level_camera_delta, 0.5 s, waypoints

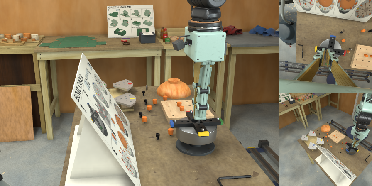R 174 377 890, 0 100 0, -11 0 99, 6. Base. Camera 507, 0 34 94, 100 1 0

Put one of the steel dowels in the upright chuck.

R501509501500500500494 B500500500
